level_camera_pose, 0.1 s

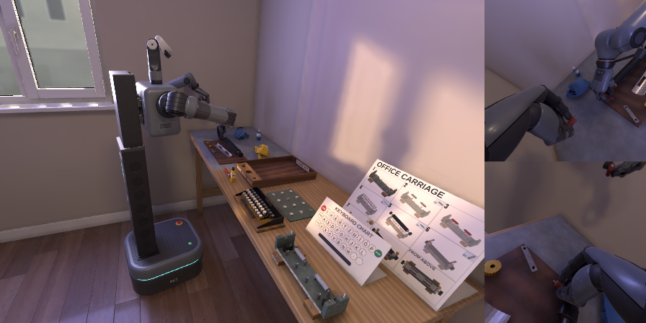R -132 595 1749, 1 100 1, -45 0 89, 6, tips 17 33 124, 24 57 125, 6 55 125, -13 41 60. L -270 390 1863, 0 100 0, -98 0 -20, 7, tips 17 -34 124, 25 -60 124, 6 -55 125, -13 -41 60. Base. Camera 630, 2 41 91, 100 -5 0
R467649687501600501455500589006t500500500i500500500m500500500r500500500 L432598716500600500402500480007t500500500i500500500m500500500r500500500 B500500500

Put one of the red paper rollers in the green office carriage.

R467638687501600501456500590000t501508498i500497499m500496499 L432597716500600500402500480000t500495498i500501500m500504498
